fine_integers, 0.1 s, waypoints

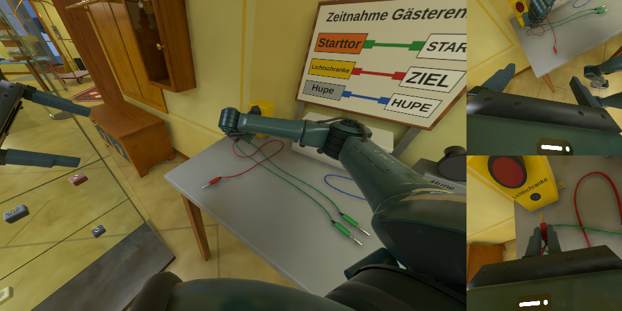R 619 -297 50, 52 -54 -66, -84 -48 -27, 13. L 456 145 245, 18 -78 -61, -92 9 -38, 110. Base. Camera 109 -32 396, 72 -29 -62, -38 -93 0
61850,-29655,4969,22591,-14992,11974,1271,45599,14537,24495,15284,-20138,11425,11000,0,0,0

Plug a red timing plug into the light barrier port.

63274,-31164,5240,22646,-14958,11974,0,45599,14534,24483,15284,-20144,11420,11000,48,25,-6
